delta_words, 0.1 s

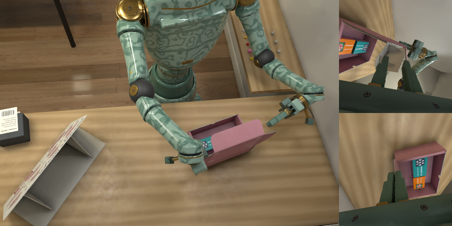R 174 1049 291, 26 96 11, -38 -1 93, 2. L 468 1017 442, -81 24 -53, -12 -96 -25, 27. Base. Camera 1243, 6 91 42, 100 -7 0

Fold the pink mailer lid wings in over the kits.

R right 0 tipaway 0 close 2 L right 10 up 5 near 6 tipaway 18 ccw 12 tipright 3 open 3 B500500500
